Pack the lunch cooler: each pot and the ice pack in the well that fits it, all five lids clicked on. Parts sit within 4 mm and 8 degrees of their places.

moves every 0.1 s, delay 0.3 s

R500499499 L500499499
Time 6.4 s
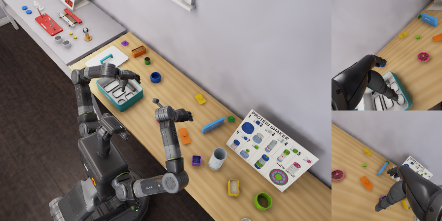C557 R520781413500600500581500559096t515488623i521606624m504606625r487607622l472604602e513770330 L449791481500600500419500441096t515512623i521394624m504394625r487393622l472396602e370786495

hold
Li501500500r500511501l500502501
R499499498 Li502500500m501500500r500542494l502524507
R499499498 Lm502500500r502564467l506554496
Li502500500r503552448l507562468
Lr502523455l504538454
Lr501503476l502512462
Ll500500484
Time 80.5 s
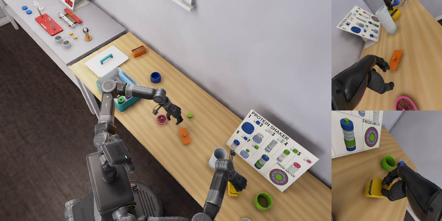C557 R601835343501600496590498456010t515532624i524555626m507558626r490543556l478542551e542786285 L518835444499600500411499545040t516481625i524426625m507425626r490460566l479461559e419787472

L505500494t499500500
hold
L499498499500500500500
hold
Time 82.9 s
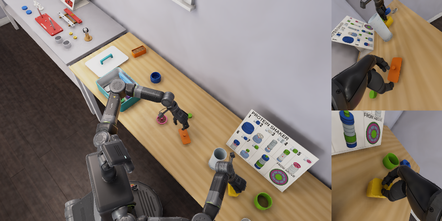C557 R602841343500600498590499456010t515532624i524555625m507558625r490543556l478542551e542789285 L526837437500600500417500556040t515481624i524426625m507425626r490460566l479461559e432785471

R499505499499500500500 L503500496
R499500499 L507503492
R499494499 L513508485
R499487499 L518514479e523497495
R497478499500498499500t501510497 L517517479
R491471500501495499500t500508498i499497499m500494498 L510515486
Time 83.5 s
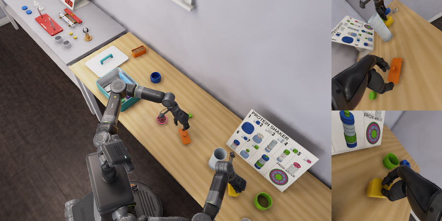C557 R602841343500600497590498456009t515532624i524554626m506558625r490543556l478542551e542789285 L527838436500600500417500556040t515481624i524426625m507425626r490460566l479461559e434786470

R482469502501488499500 L503511494
R472468506501481499500t500509497i499496498m500494497
R465470508501476498500t500511497m500493497 L499500499
R462474508502473498500t500512497i499495498
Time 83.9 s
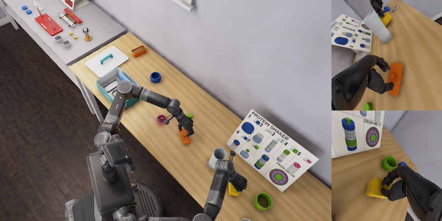C557 R601835343501600497591498459009t516532624i524555626m506558626r490543556l478542551e542785283 L534844429500600500417500556040t515481624i524426625m507425626r490460566l479461559e442785469

R461478509502471499500m499493497
R461481509502471500500
R461482509503471499500
R460483509503471499500
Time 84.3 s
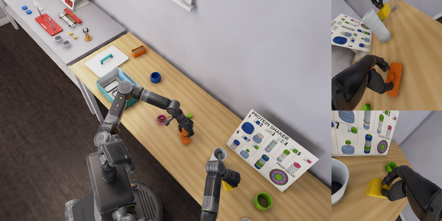C557 R588823347504600500599495490010t516532624i524555625m507558626r490543556l478542551e540780272 L534846429500600500417500556040t515481624i524426625m507425626r490460566l479461559e442786469

R460483509503471500500
R460483509503471500500
R460484509503471500500
R461484509503472501500
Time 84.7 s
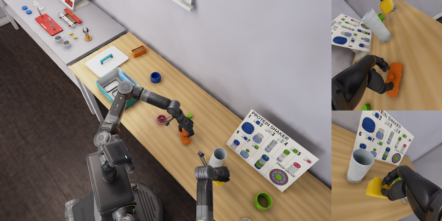C557 R572816351505600504595493530009t516533625i524555625m506558626r490543556l478542551e537779262 L534846429500600500417500556040t515481624i524426625m507425626r490460566l479461559e442786469

R466485509503475501500
R471487508502478501500t499511496
R478491505501483501500
R485494503501489501500
